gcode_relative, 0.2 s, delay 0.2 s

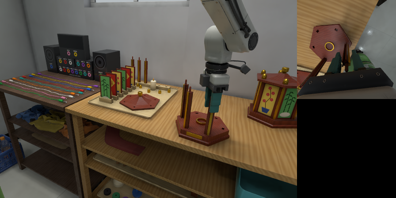R 481 -468 148, 2 -4 -100, -84 -55 0, 34. Base. Camera -140 -536 415, 82 42 -39, 46 -89 3

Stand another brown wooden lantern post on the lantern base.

G91 G1 X0.1 Y-0.1 Z12.7
